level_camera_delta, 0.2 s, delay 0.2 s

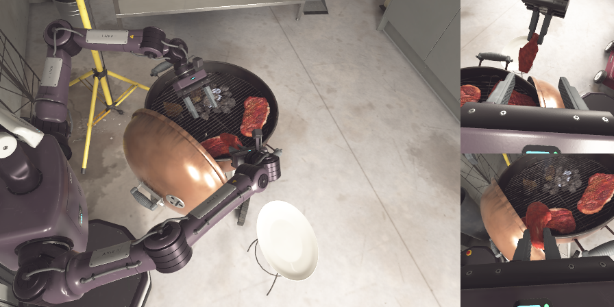R 99 930 673, -39 59 71, 91 10 41, 18. L -11 862 783, 50 65 -57, -74 -3 -68, 70. Camera 1788, 7 82 57, 100 -9 0

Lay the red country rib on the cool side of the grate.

R460490530504474501498 L510528499496509494500
